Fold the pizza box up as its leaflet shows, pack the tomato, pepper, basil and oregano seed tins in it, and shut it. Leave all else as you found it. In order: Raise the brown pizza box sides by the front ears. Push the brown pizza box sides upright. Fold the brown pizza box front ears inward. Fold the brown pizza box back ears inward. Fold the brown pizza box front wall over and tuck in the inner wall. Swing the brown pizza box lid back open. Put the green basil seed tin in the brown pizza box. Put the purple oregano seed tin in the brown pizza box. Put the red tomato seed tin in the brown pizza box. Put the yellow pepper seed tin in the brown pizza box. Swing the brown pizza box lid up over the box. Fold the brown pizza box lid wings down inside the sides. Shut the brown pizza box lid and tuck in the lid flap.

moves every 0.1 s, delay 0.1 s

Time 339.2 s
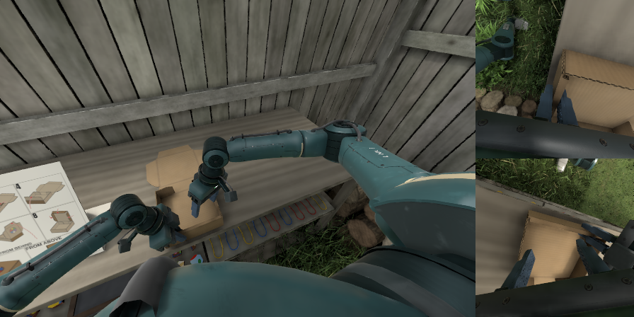C543 R476619316473596489447476419070e566562328 L460638304533594511461503592009e394585240

R504517479 L500510498
R501513493 L500512498
R500511500 L500514498
R499512501 L500516498
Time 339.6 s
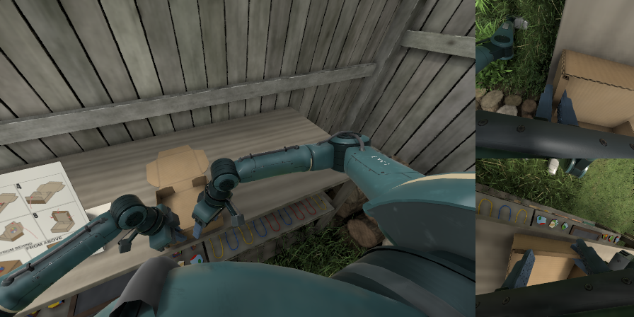C543 R478625306469594487448471419070e569567326 L460639305533594512461502592010e394585240

R499512501 L500517498
R500514501 L500518498
hold
R500513500
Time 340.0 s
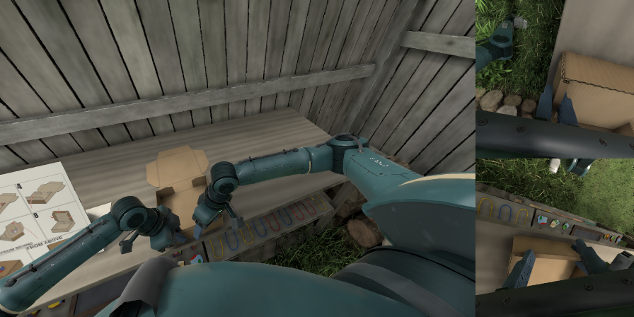C543 R478627307469594488448473419069e569568326 L460640305533593512460502592010e395586240

hold
R500510500
R500500500
R500490500
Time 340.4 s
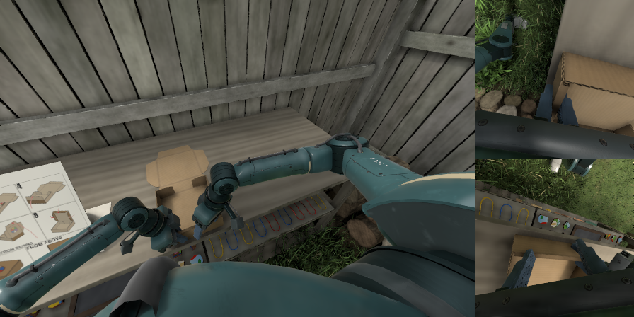C543 R478627307469594489448473419069e569568326 L460641305533594512460502592010e395586240

R500489501
hold
hold
hold
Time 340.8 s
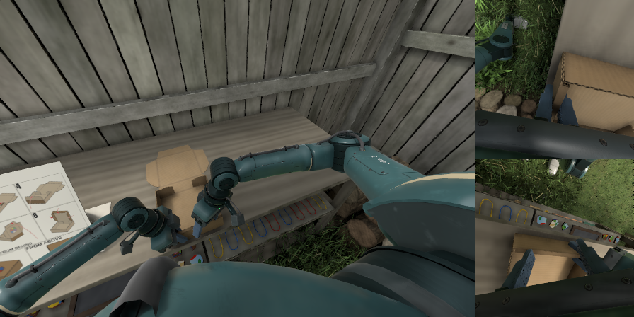C543 R478624306469594487448472419070e569566326 L460641305533593512461502592009e395586240

hold
hold
R499501501
R499501502
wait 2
